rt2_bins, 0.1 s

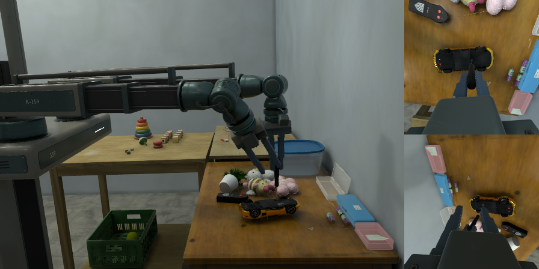R 757 -239 948, 44 33 -83, -90 14 -42, 34. L 790 -111 909, 0 0 -100, 97 25 0, 14. Camera 673 -1139 1227, -9 97 -20, 99 8 -6

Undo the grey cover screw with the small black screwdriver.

0 128 128 128 128 128 128 148 127 128 128 128 128 89 255
